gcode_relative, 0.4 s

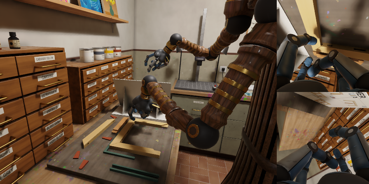R 586 -392 1207, 59 -17 -79, 76 -22 62, 6, tips 0 34 122, 35 0 179, 0 60 179, -35 0 179. L 593 -82 944, 27 -30 -91, -60 69 -40, 6, tips 0 -34 122, 35 0 178, 0 -60 179, -35 0 179. Base. Camera 331 886 1423, 26 -92 -29, -96 -28 2

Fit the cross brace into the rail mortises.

T1 G91 G1 X0.0 Y0.0 Z0.0 A0.0 B0.0 C0.0 S6.3
T2 G91 G1 X68.7 Y20.6 Z0.3 A1.2 B1.2 C-25.0 S5.5
